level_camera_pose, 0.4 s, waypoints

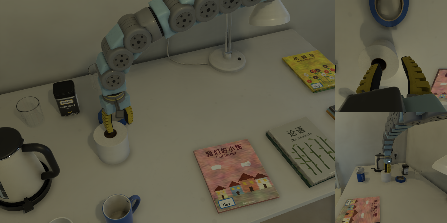R -160 823 744, 1 100 0, 84 -1 54, 51. Base. Camera 942, 0 71 70, 100 0 0
R460706436501600500584499554051 B500500500

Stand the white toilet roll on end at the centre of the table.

R460715436500600500585500553050
